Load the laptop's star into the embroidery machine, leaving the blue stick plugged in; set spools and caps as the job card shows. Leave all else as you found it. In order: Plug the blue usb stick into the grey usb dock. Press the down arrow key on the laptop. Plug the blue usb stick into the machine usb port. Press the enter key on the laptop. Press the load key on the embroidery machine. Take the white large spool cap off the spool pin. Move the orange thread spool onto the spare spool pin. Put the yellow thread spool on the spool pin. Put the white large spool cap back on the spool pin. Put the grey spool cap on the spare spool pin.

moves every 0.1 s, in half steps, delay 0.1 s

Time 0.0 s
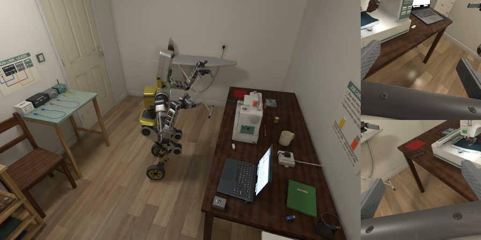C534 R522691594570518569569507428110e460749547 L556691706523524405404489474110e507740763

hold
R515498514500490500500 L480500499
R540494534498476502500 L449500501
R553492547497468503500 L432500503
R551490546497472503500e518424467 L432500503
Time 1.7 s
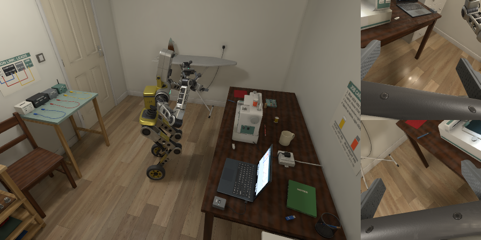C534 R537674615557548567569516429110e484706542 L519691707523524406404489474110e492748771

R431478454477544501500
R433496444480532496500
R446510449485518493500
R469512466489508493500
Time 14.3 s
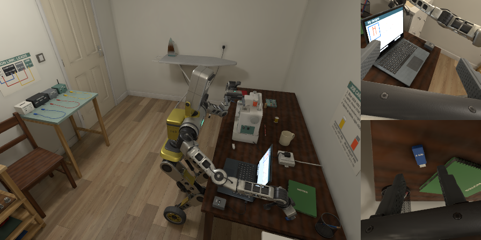C534 R636758397548587511478500598046e545714421 L590680553496524403401489502110e583737622

hold
R510522502
R521544505
R525554508
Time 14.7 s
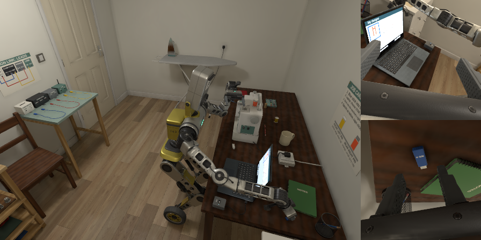C534 R638761397549587511478500598046e545714422 L590680553496524403401489502110e583737622

R521548505
R514538501e554476553
R505528503e550468552
R499516504e531478534
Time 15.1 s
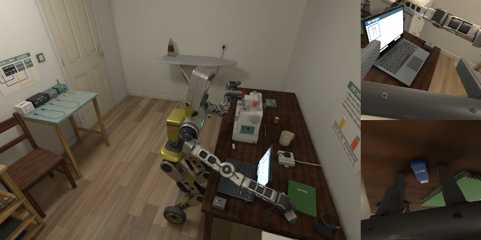C534 R642770398549587511478499598046e556712432 L590680553496524403401489502110e583737622

hold
hold
R498506500500500502460
R498506500500500502460
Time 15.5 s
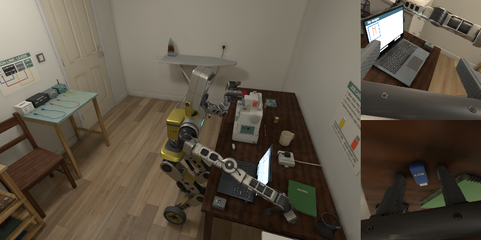C534 R642771398549586511478500598046e560709436 L590680553496524403401489502110e582737622

R498506498500500500465
hold
hold
hold
R503488495e486508482
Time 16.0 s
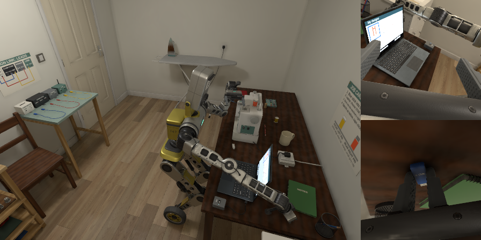C534 R641771398549586511478500597017e559709436 L590680553495523403401489502110e582737622

R503468495e462518459
R500452500
R498448502
R498454502
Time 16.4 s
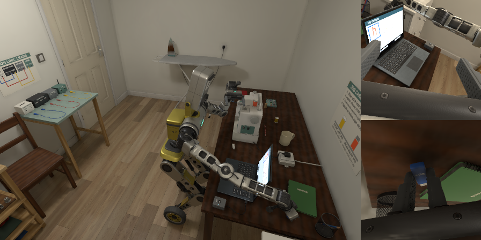C534 R642764398549587511478500598017e554712429 L590680553495524403401489502110e583737622

R500462500
R500478498
R500492500
hold
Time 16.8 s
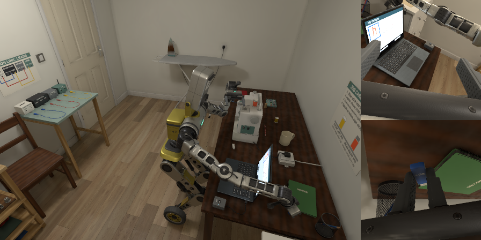C534 R642758398549587511478500598017e552710427 L590680553495524403401489502110e583737622

hold
R480476489 L519478488506488501500
R457452482 L540456476512474501500
R438436474 L552442469516466502500
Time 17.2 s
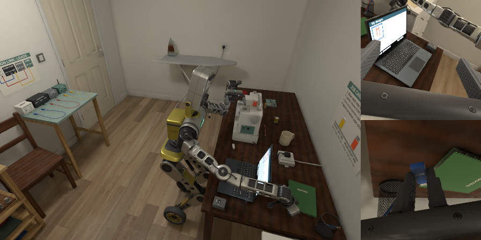C534 R639754396549587511478500598017e550710425 L593677551501526404401488496110e584734624

R433434477 L559436466518462502500e543382510
R429428478 L563432465518460502500e553382475
R425424479 L566428464520458502500e554382453
R424422483 L566426464520456502500
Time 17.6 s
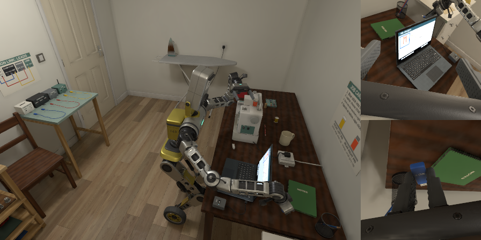C534 R625740392549587511478500598017e534709413 L605664544525539412406489468110e593711625

R425420489500498500500 L565424466520456501500
R432418493490488498500 L565424466520456501500
R445420498480474496500 L563426465520458502500e502380437
R469432503472464496500 L554436471516464502500e488394454
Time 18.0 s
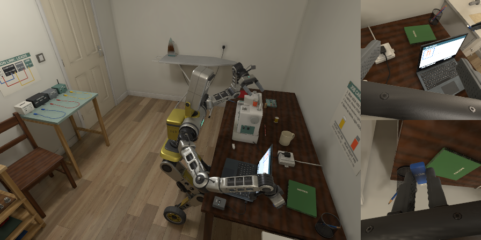C534 R609723389550586509473506596017e521705407 L619648536549552430420495440110e600685612

R490448508468460495500 L541450481512470501500e484418463
R504458509467458493500 L527472490508480500500
R510464510465456492500 L512488494
R512464511465456492500
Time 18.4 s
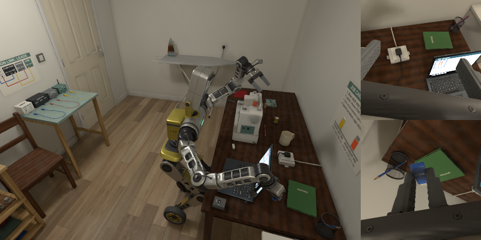C534 R607713391551586505450525583017e518700406 L626640532560558444432499427110e598668603

R514464511465458492500
R512464511467458493500
R512466511467458493500
R512464511467456493500
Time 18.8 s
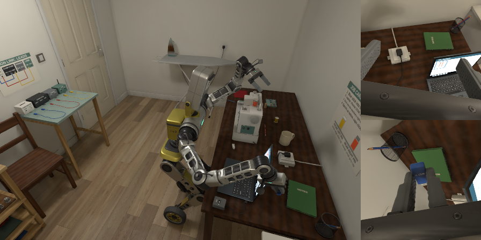C534 R610704393556583499428548550017e520698406 L627640532560558445433500426110e598668603

R512464511465456490500
R510464510465458490500
R510464510467458493500
R510468510471464493500
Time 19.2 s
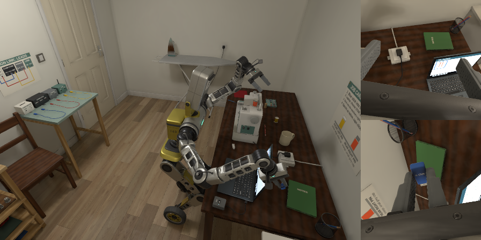C534 R612697395561579497422561512017e521696407 L627640532560557445433500426110e598668603

R508476510477472495500 L500500500
R505486505486482497500
R502494502494492499500
hold
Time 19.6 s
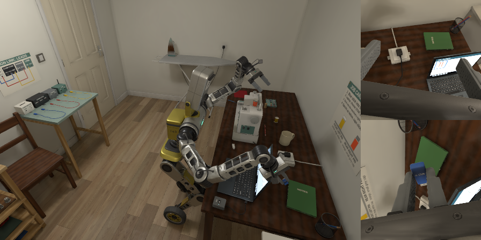C534 R613692397564577497423563489017e522695407 L627640532560558445433500426110e598668603

hold
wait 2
B499500498
B494500489
B487500475
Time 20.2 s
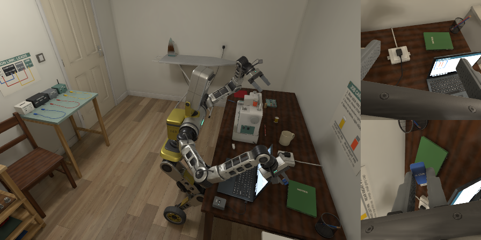C534 R613692397564577497424563488017e522695407 L627640532560558445433500426110e598668603

R497498497 L497498497 B480501460
R495498497 B474501448
B469502438
R496500499 L498500500 B466502431
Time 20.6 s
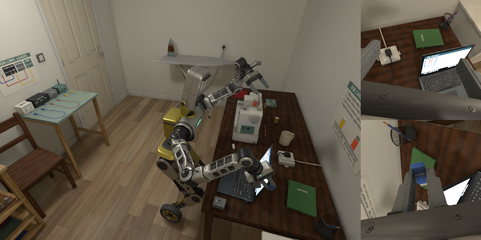C534 R591692388563577490423563497017e501695408 L619640521554558439425500434110e597668595

B463503426
B463503425
B464502427
B467502433
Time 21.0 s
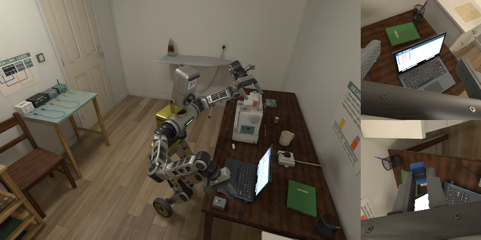C534 R543692379560577477424564513017e460695418 L599640503540558429413500451110e594668580

B471502442
B477501453
R504500501 B483500465
R504502499 B490500479
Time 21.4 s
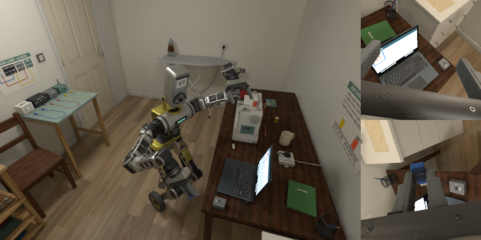C534 R504692380555576467427564526017e428695432 L580639492527557423406500467110e589668568

L502500500
R506500501 L505500503
hold
L500500500
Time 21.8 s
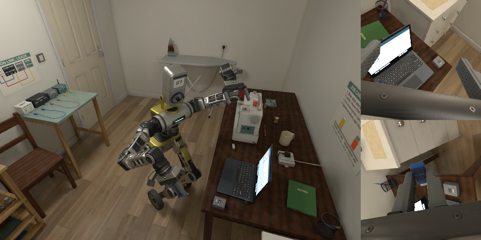C534 R496692381554577465428563529017e423695436 L577640490524557422404500471110e588668566

L498500500
hold
hold
R516522520489486504500 L490522479502494500500e499496504
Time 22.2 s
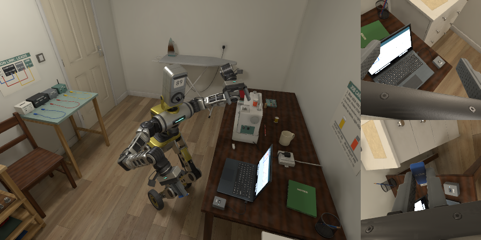C534 R496692381554577465428563529017e423695436 L577640490524558422404500471110e588668566

R534546539478472507500 L481548459503488503460e499500496
R546564551471464510500 L479572446505486503460
R550568559469460509500 L486586445505486503460
R553572563469456509500 L492594445507484504460
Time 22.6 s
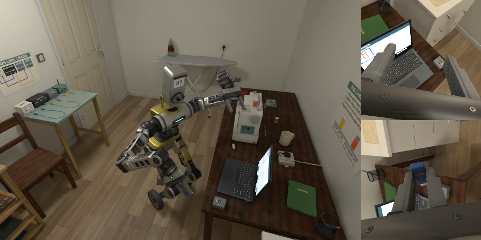C534 R504702389557574464422562503017e419699437 L573651482529560426407499463057e588668564

R555574564467454511500 L495594448508484502460
R553574563467456511500 L497596448510486502470
R553572563467456511500 L501598449510486502500
R553572563467456511500 L503598449510484500500
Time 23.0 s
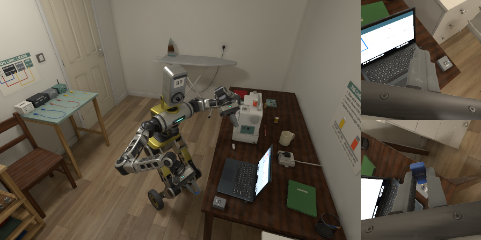C534 R514716401562570465422553468017e416706438 L572668472535564432411500454000e588675557

R555574564467456511500 L505598452508484500500
R555574566467456509500 L504598456508486502500
R553574565467456509500 L505598458508488502500
R551572563467456511500 L503600458506488501500
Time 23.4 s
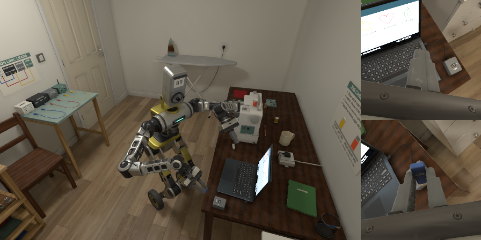C534 R527733416568567470437532430017e419712438 L573692460542570442418503443000e586682549

R552570561467458511500e533524497 L503602460504488501500
R545560555472464508500 L502602464503490503500
R533546542478472505500 L504602466503492503500
R517526522489486504500 L501602467502492502500
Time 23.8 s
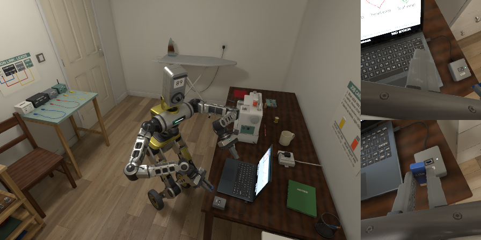C534 R537747428571565475459510410017e425718438 L574714452546572448422504437000e584691542

R505510505498496502500 L499604467502492502500
R500500500 L501604469499492504500
L502604472499494504500
L501606476499496504500
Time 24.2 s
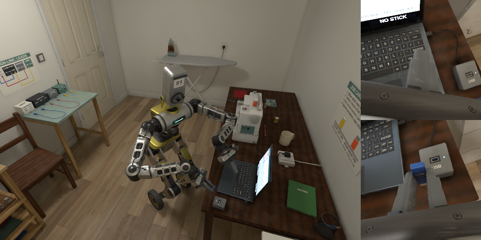C534 R538749430572566476462507408017e427719438 L574736445547574451426503432000e580702537

L499602475497496503500
L499586479497496503500
L499566485
L500536492500498502500
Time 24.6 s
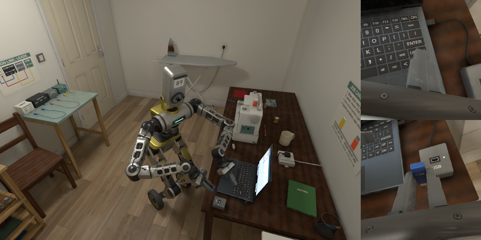C534 R538749430571566476462507408017e427719438 L574756440547574452428500430000e576713534

hold
hold
hold
R521504480
R540510460
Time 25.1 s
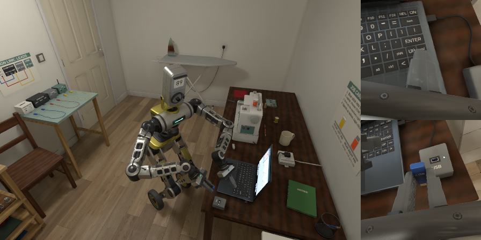C534 R538749430572566476462507408017e427719438 L574759440547574452429500430000e575715533

R548518451
R543524456
R527526473
R508526490
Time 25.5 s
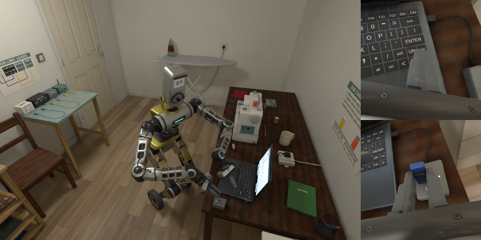C534 R547753421571566476462507408017e436721438 L574759440547574452429500430000e575715533

R498518498
hold
R500500500
hold
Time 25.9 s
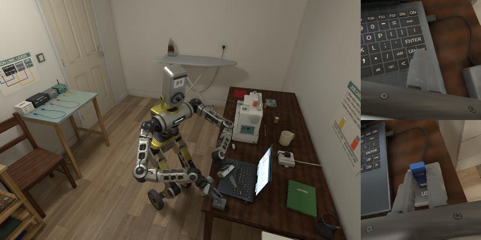C534 R548756420571566476462507408017e437722438 L574759440547574452429500430000e575715533

hold
R502502500
R502506500
R502508498
R501506496
R501502496
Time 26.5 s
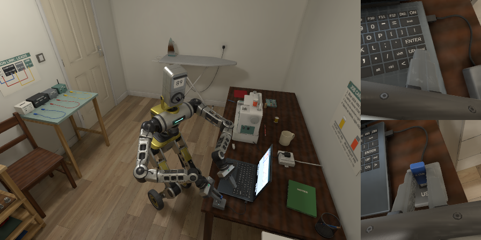C534 R549757419572565476462507408017e437723438 L574759440547574452429500430000e575715533

R501504494
R504502493498500500500
R503502495495500497500
R500502500489500487500
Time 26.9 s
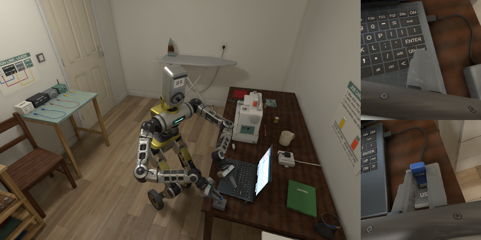C534 R549758418572565475462507408017e438723438 L574759440547574452429500430000e575715533

R495502505484498480500
R492506506484498480500
R494508507487500487500e479518510
R496508507494500492500
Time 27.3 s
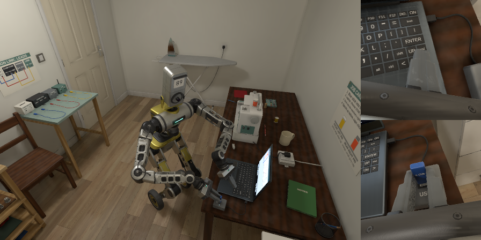C534 R548758419580552469463501407017e433727440 L574759440547574452429500430000e575715533

hold
hold
hold
R500518500
R500528500
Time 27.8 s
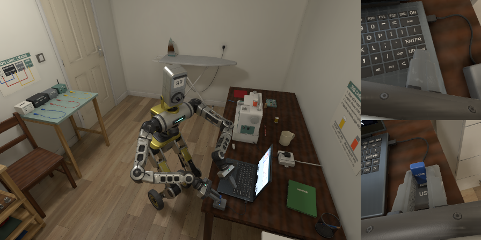C534 R548758419581549468463500407017e432728441 L574759440547574452429500430000e575715533

R500536500
R500542500
R500542498 L502504498
R500534500
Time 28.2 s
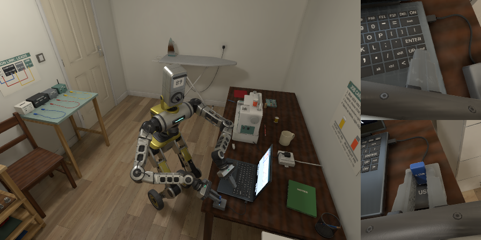C534 R548760420582547468464500407017e431730442 L574759440547574452429500430000e575715533

R500526500
R500516500
R500506500
R500500500
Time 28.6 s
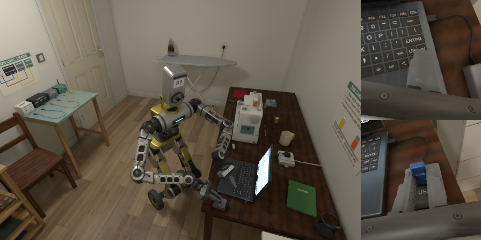C534 R548760419582548468464500407017e431730442 L574759440547574452429500430000e575715533

R500498500
hold
hold
hold
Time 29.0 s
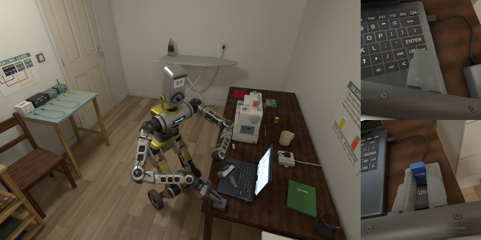C534 R548760419581550469464500407017e432729441 L575759440547574452429500430000e575715533

hold
R500496498
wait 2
R500500500
hold
L500504500
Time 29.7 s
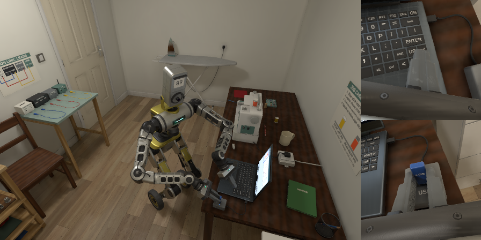C534 R548759419581550469463500407017e432729441 L575759440547574452429500430000e575715533

L503524503
L505542505
L505546503
L502532500
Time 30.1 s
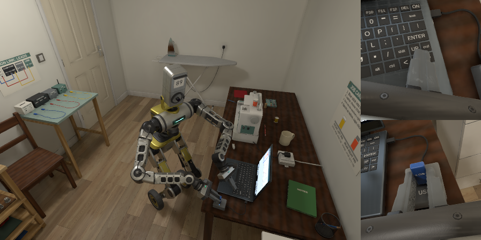C534 R548759419581550469463500407017e432729441 L575765440547575452429500430000e575717534

L500518500
L500508500
L500496500
L500482500
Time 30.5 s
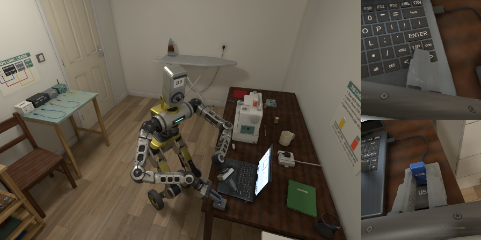C534 R548759419581550469464500407017e432729441 L575767440547574452429500430000e574719534

L500468500
L500468500
L500480500
hold
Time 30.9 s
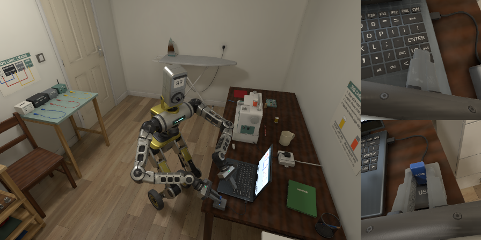C534 R548759419581550469464500407017e432729441 L575761440547574452429500430000e575716534

hold
hold
L522506486
L539512472
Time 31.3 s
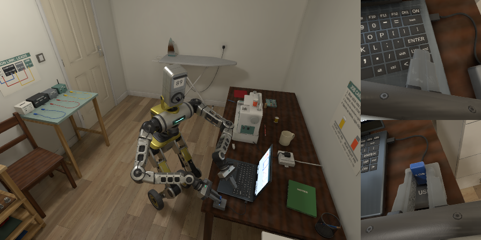C534 R548759419581550469464500407017e432729441 L576761440547574452429500430000e575716534

L542520470
L532526476
L519526488
L507524495
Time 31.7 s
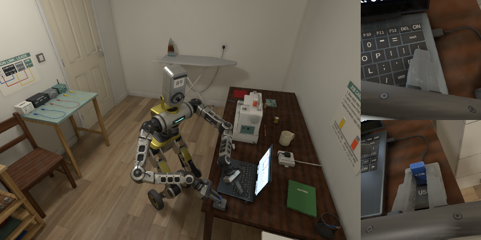C534 R548759419581550468463500407017e432729441 L584766435547575453429500430000e572717531

L500514500
L500508502
L500492502
L500470502
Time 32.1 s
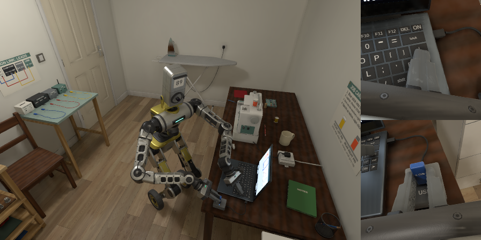C534 R548759419581550469463500407017e432729441 L584767434547574452429500430000e572718531

L500444500
L500426500e511458496
L500420500
L500420500
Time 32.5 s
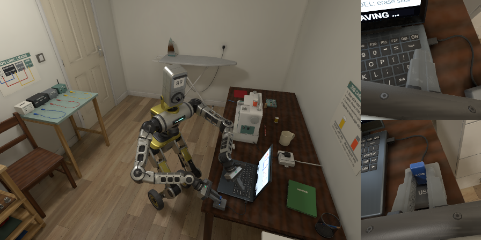C534 R548759419581550469464500407017e432729441 L584755434547574452429500430000e573712531

L500434500
L500450500
L500474500
hold
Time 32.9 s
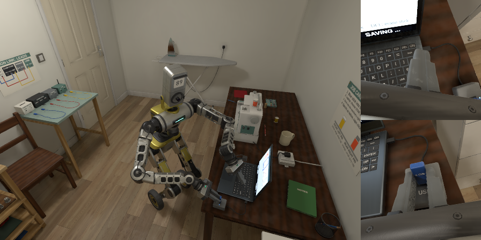C534 R548759419581550469463500407017e432729441 L584742434547574452429500430000e575705531

hold
hold
L498498500
hold
hold
L500500500
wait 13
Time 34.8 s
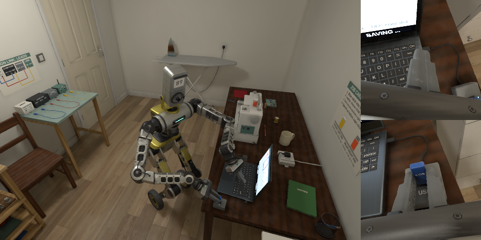C534 R548759419581550469463500407017e432729441 L584741434547574452429500430000e575705531

hold
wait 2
L486508497496514499516
L473516494492530498538
L465522492492542498500
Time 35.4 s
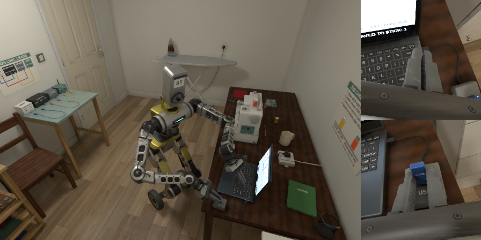C534 R548759419581550469464500407017e432729441 L583742434545574450426499433016e575705532

L458524488490548498521
L453524489488550497500
L453524491488550497522
L453524491488548497500
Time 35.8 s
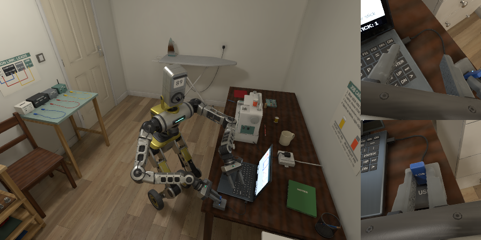C534 R548759419581550469464500407017e432729441 L574747432527569433408497460059e580710538

L453524491490548498517
L450526493490550498500
L452524493488550499500
L452526495490550500500
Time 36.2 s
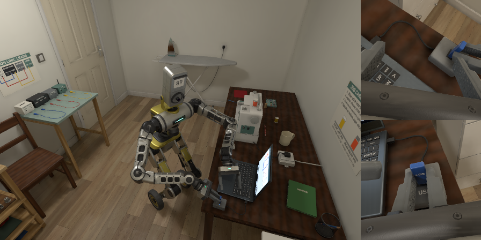C534 R548759419581550469463500407017e432729441 L564752430501563422400497496098e582715542

L454522496490548498500
L460516497490540498500
L469514499490532498500
L484508498494518499500
